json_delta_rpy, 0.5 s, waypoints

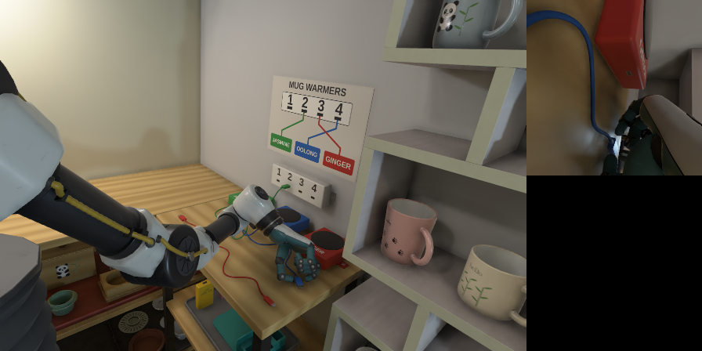R 430 -496 2, -67 -22 -71, 31 -95 0, 14, tips 17 26 106, 17 68 108, 6 43 74, -10 40 66, -21 39 60. Base. Camera -142 -464 472, 93 12 -35, 16 -98 8

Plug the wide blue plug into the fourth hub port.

{"arm": {"position": {"x": -0.7, "y": 0.0, "z": -3.9}, "rotation": {"roll": 0.1, "pitch": -0.2, "yaw": 0.1}, "grip": 0.08, "thumb": {"thumb_x": 0.6, "thumb_y": 5.0, "thumb_z": -0.3}, "index": {"index_x": 0.9, "index_y": -4.9, "index_z": -0.3}, "middle": {"middle_x": 0.0, "middle_y": 0.5, "middle_z": 0.1}, "ring": {"ring_x": -0.4, "ring_y": 0.0, "ring_z": 0.2}, "little": {"little_x": 0.4, "little_y": 0.2, "little_z": 0.2}}, "base": {"forward": 0.1, "left": 0.0, "turn_left": 0.0}}
